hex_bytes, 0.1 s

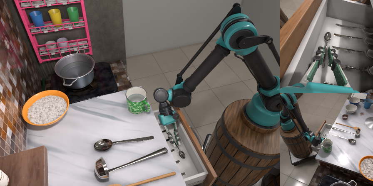R 177 977 549, 30 69 -66, -93 5 -37, 13. Camera 1000, 0 74 67, 100 1 0

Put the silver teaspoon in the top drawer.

800800800800800800DAC
